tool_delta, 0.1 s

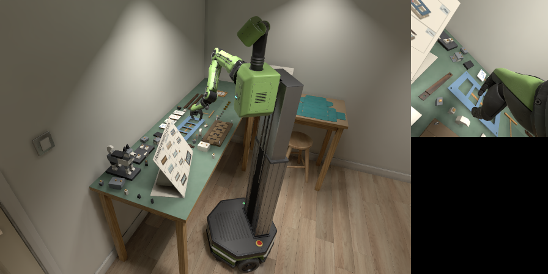R -45 897 1529, 6 99 16, -95 1 30, 18, tips 15 23 124, 15 70 126, 7 43 74, -10 40 66. Base. Camera 1072, 1 57 82, 100 -2 0

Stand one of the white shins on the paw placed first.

R505501529500500500499t500500500i500500499m500500499r500500500 B500500500
